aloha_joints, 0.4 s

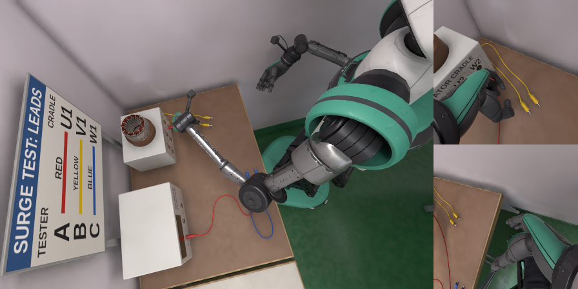R joints -8 16 -18 122 33 -80 81, 340 -25 943, -15 85 -51, 64 -31 -71, 96, tips 15 -12 123, 21 106 124, 4 106 125, -13 107 122, -28 104 102. L joints 14 39 -9 93 46 -70 35, 502 298 938, -12 -43 -90, -93 -27 25, 14, tips 17 -26 106, 17 -67 108, 7 -44 74, -10 -40 66, -22 -39 59. Torso joints 396. Base. Camera 97 510 1751, 28 -22 -93, -77 -63 -9
[0.247, 0.672, -0.165, 1.616, 0.808, -1.225, 0.607, 0.15, 0.017, -0.026, 0.106, 0.017, -0.067, 0.108, 0.007, -0.044, 0.074, -0.010, -0.040, 0.066, -0.022, -0.039, 0.059, -0.146, 0.272, -0.311, 2.126, 0.569, -1.403, 1.422, 1.00, 0.015, -0.012, 0.123, 0.021, 0.106, 0.124, 0.004, 0.106, 0.125, -0.013, 0.107, 0.122, -0.028, 0.104, 0.102, 0.396, 0.000, 0.000, 0.000]

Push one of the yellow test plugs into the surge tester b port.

[0.278, 0.693, -0.216, 1.475, 1.131, -1.145, -0.070, 0.15, 0.017, -0.025, 0.106, 0.017, -0.067, 0.108, 0.007, -0.044, 0.074, -0.010, -0.040, 0.065, -0.022, -0.039, 0.060, -0.146, 0.272, -0.311, 2.126, 0.569, -1.403, 1.422, 1.00, 0.015, -0.012, 0.123, 0.021, 0.106, 0.124, 0.004, 0.106, 0.125, -0.013, 0.107, 0.122, -0.028, 0.104, 0.102, 0.396, 0.000, 0.000, 0.000]
